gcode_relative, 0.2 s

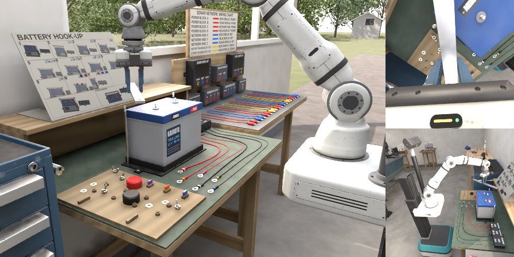R 664 206 294, 0 1 -100, -69 -73 -1, 27. Base. Camera -48 1008 487, 50 -82 -30, -85 -52 1

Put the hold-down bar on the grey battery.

G91 G1 X21.7 Y-54.7 Z-3.6 A-0.2 B0.2 C-15.8 S15.9
